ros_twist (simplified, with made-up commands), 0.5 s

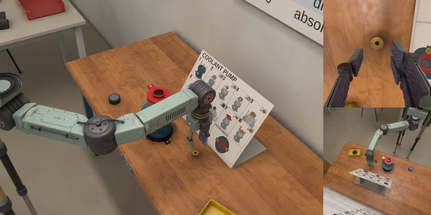R 842 -219 837, 0 0 -100, 99 12 0, 45. Base. Camera 393 -960 1809, 28 68 -68, 93 -38 0

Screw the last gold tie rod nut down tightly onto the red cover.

twist: {linear: {x: 0.000, y: 0.000, z: -0.086}, angular: {x: 0.00, y: 0.00, z: 0.00}}
gripper: {position: 0.036}
cmd_vel: {linear: {x: 0.000, y: 0.000}, angular: {z: 0.000}}
